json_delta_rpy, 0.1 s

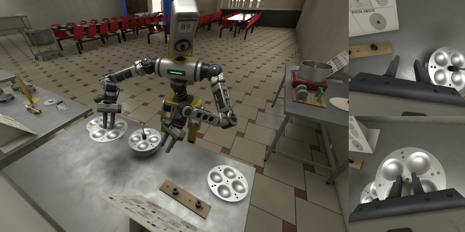R 522 -233 200, 58 13 -81, 22 -98 0, 25. L 520 84 158, 48 -31 -82, -55 -83 0, 39. Base. Camera 1003 310 740, -75 -28 -60, -34 94 -1

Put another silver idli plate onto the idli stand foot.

{"right": {"position": {"x": -9.6, "y": 19.5, "z": 6.0}, "rotation": {"roll": 0.0, "pitch": 0.0, "yaw": 0.6}, "grip": 0.00}}
